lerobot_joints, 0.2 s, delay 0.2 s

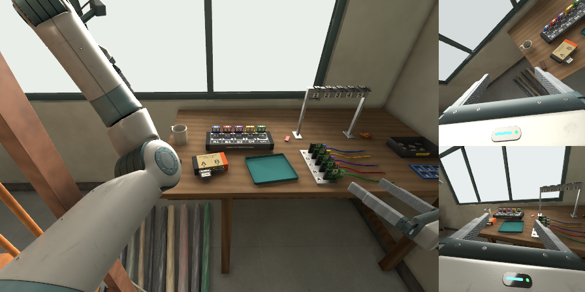R joints 15 107 -70 134 -81 -51 -9, 474 -458 237, 96 28 -8, 24 -93 -27, 128. L joints 77 -23 30 92 -36 -110 114, 797 225 441, 68 -2 -73, -44 -81 -39, 128. Torso joints 714. Camera 141 -14 654, 80 -10 -59, -13 -99 0
{"right_j1.pos": 15.5, "right_j2.pos": 106.6, "right_j3.pos": -69.6, "right_j4.pos": 134.2, "right_j5.pos": -81.2, "right_j6.pos": -50.6, "right_j7.pos": -9.3, "right_grip.pos": 100, "left_j1.pos": 77.3, "left_j2.pos": -23.3, "left_j3.pos": 30.5, "left_j4.pos": 91.5, "left_j5.pos": -36.2, "left_j6.pos": -110.4, "left_j7.pos": 113.6, "left_grip.pos": 100, "t1.pos": 713.7}

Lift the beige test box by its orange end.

{"right_j1.pos": 18.6, "right_j2.pos": 93.6, "right_j3.pos": -55.4, "right_j4.pos": 126.7, "right_j5.pos": -78.2, "right_j6.pos": -25.3, "right_j7.pos": -17.5, "right_grip.pos": 100, "left_j1.pos": 70.6, "left_j2.pos": -23.3, "left_j3.pos": 23.0, "left_j4.pos": 93.2, "left_j5.pos": -26.3, "left_j6.pos": -111.8, "left_j7.pos": 123.1, "left_grip.pos": 100, "t1.pos": 713.8}
